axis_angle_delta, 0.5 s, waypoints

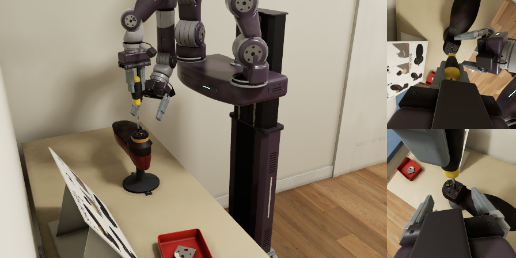R 358 -5 275, 59 37 -72, 52 -85 0, 94. L 396 9 384, 0 0 -100, -100 -8 0, 29. Base. Camera 919 1213 795, -48 -78 -40, -85 53 -1

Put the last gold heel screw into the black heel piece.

right position: 0.0 0.0 0.0
left position: 0.3 -0.2 -0.3; rotation: 0.00 0.00 -1.00 68.6; gripper: 0.0
base: 0.0 0.0 0.0
